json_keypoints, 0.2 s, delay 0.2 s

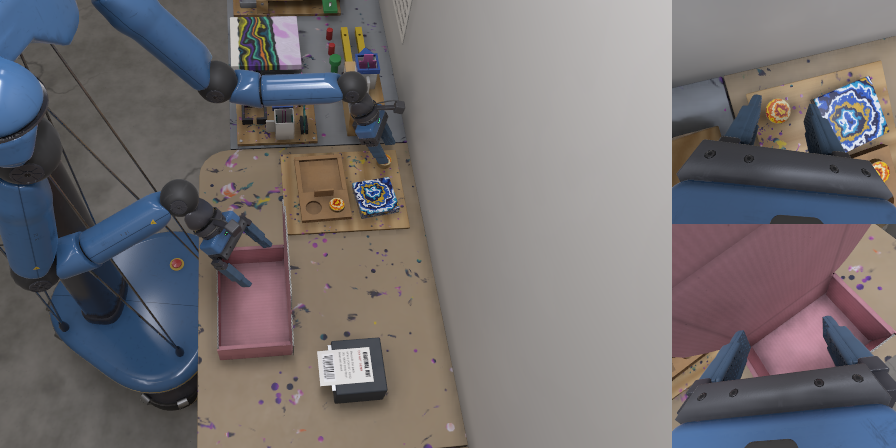R 418 -175 157, 66 -22 -72, -31 -95 0, 94. L 710 229 72, 49 -13 -86, -26 -97 0, 56. Base. Camera 547 -780 1372, 3 51 -86, 100 6 7
{"right": {"points": [338.6, -148.7, 243.4, 436.0, -120.6, 157.6, 400.2, -228.8, 157.3]}, "left": {"points": [652.2, 244.3, 175.5, 700.7, 191.7, 71.9, 720.2, 265.4, 71.6]}, "base": [0.0, 0.0, 0.000]}

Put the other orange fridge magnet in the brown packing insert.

{"right": {"points": [338.3, -148.7, 243.5, 435.8, -120.7, 157.7, 400.0, -228.9, 157.3]}, "left": {"points": [655.5, 247.8, 169.0, 704.5, 195.8, 65.4, 723.4, 269.6, 65.3]}, "base": [0.0, -0.1, 0.000]}
